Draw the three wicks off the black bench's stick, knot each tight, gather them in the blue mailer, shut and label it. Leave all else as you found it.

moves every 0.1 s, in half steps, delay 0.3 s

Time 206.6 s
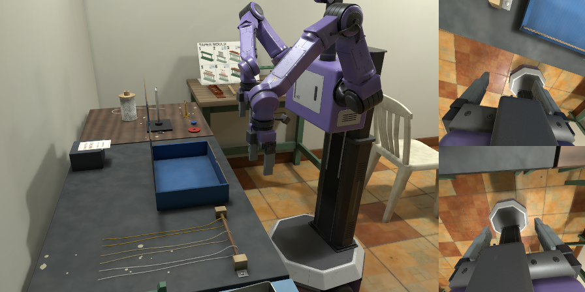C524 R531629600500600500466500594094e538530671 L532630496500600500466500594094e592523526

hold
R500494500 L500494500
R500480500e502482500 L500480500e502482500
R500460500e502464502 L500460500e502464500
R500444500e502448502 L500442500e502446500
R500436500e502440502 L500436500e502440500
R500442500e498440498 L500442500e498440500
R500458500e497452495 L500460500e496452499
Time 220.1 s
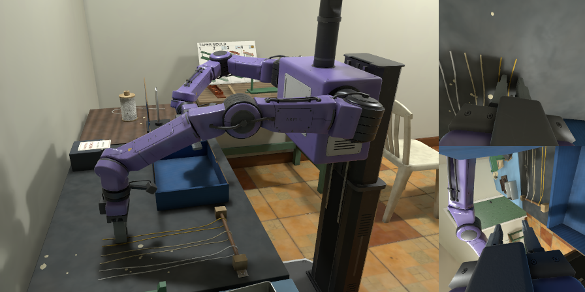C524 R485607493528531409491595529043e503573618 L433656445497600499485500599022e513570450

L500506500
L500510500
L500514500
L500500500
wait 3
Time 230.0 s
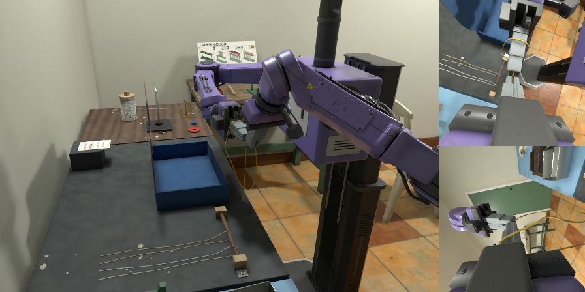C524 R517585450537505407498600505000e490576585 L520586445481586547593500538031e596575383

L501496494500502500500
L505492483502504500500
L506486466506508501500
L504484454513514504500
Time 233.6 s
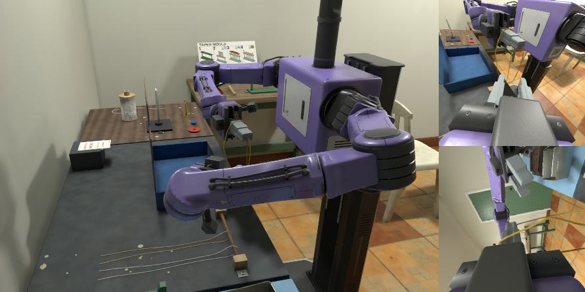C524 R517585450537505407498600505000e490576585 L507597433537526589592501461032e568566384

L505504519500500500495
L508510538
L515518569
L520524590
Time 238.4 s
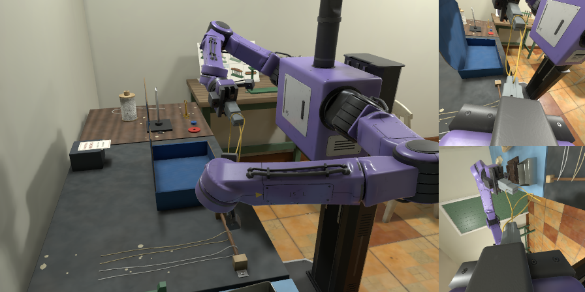C524 R512581470528540413488592538000e506536600 L508597432509538592600500491000e588573382

R441526638512506504500 L494490487492484501500
R440530640510506502500 L496490489494484501500
R443532639508504501500 L496490489494486499500
R443534639508504501500 L496490489494486499500
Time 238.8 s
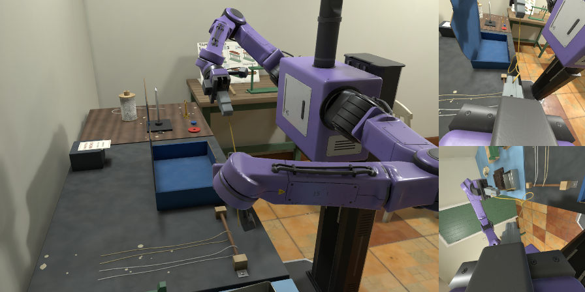C524 R504582488523551417486586549000e516534614 L507596427496544590600500505000e594576382

R443534639508504501500 L496490489494486499500
R443534637508506501500 L495492491494486499500
R446530629 L497492491494486499500
R456526606506504501500 L497494493496488499500
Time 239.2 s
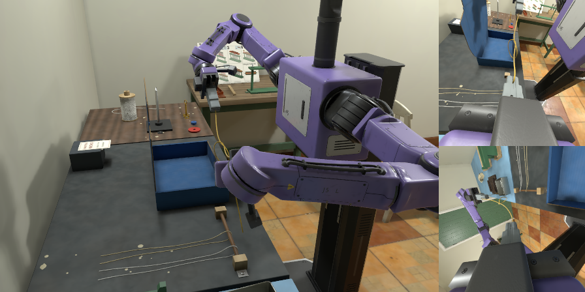C524 R496586509520554418487584552000e524542628 L507594426489547588599500512000e596577383

R467520580 L499494494496492499500
R478514547504502501500
hold
hold
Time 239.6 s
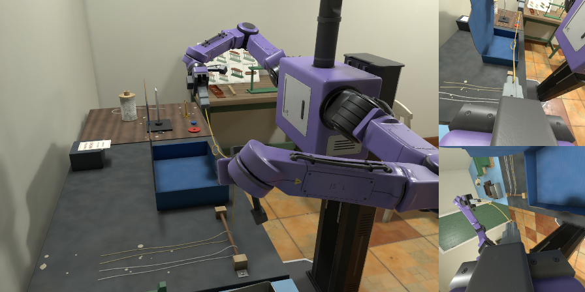C524 R488590527518556419488583555000e532550637 L506593424483549585598500519000e598579383

R499502504502500500500
hold
hold
R500500500
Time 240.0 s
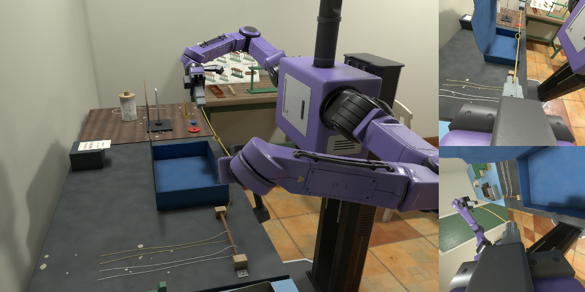C524 R486591532517557420488582556000e532552638 L506593424482550585598500520000e599579383

hold
hold
hold
R499500504e499512504 L500500498
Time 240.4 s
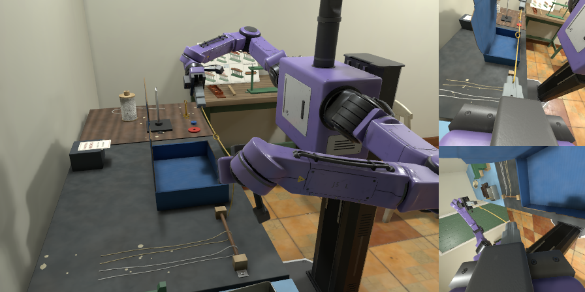C524 R486591532517557420488582556000e533552638 L506593424482550585598500520000e599579383

R499500508 L501500494
R498500512 L501500492
R497500516 L502500490
R497500516e507520509 L502500488
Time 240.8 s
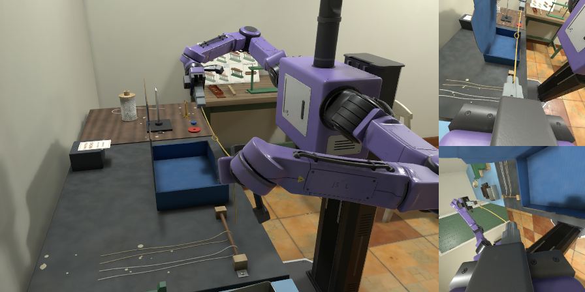C524 R486591532517557420488582556000e532553638 L506593424482550585598500520000e598579383

R497500516e507522509 L502500488
R497500516e505524509 L502500488
R495500517 L502500488
R495500517 L502500488
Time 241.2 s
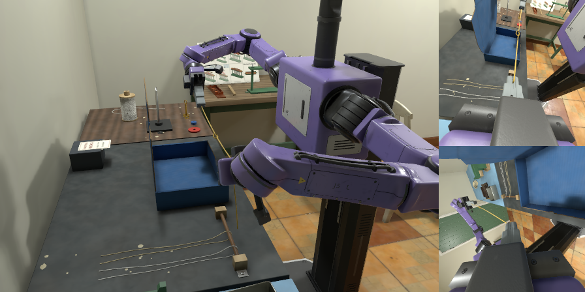C524 R486591534517557420488582556000e533555640 L506593422482550585598500520000e599579383

R497500518 L504500488
R497498516 L504500488
R497500516 L504500487
R497500516e507518507 L502500486
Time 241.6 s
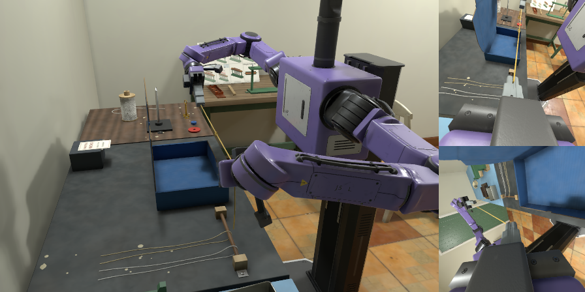C524 R485591536517557420488582556000e534558641 L507593421482550585598500520000e599579383

R497500518e507522507 L502500486
R497500520e507524507 L502500486
R495500519 L502500486
R494500521 L503498484
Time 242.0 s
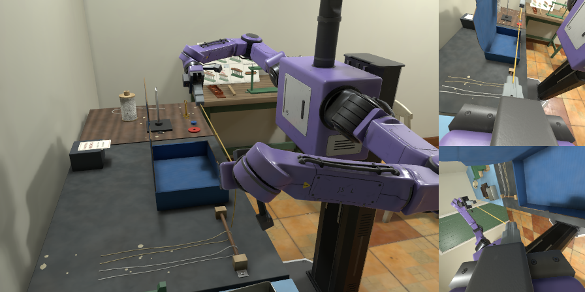C524 R485591539517557420488582556000e535560642 L507593419482550585598500520000e599579383

R500500498 L500498500
hold
hold
hold
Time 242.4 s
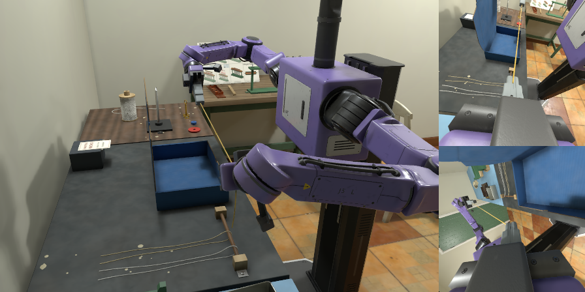C524 R485591540517557419488582555000e536562642 L507593418483550585598500520000e599579383

hold
hold
L500500498
hold
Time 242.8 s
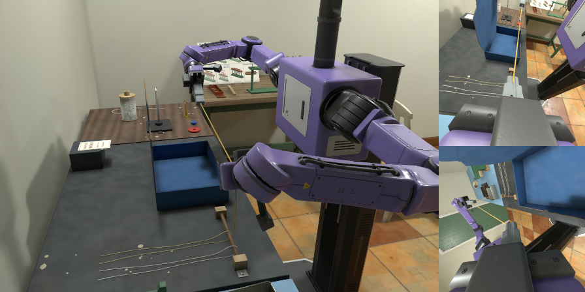C524 R485591539517557420488582556000e535562642 L507593419482550585598500520000e599579383

hold
hold
hold
hold
